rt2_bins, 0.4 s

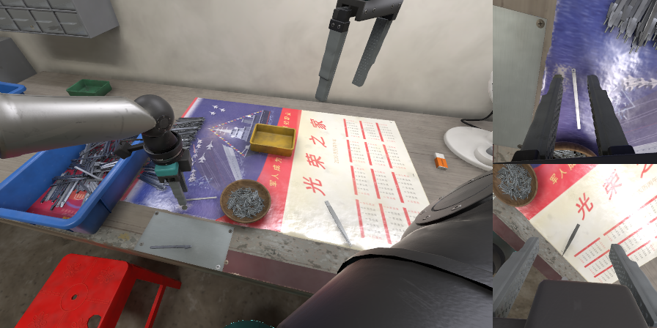R 273 -356 1053, 0 0 -100, 0 -100 0, 80. L 413 -71 788, 0 0 -100, 90 -44 0, 28. Camera 77 -43 1222, 57 -36 -74, -54 -84 0

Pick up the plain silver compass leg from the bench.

0 128 128 128 128 128 128 0 128 128 116 128 128 128 167
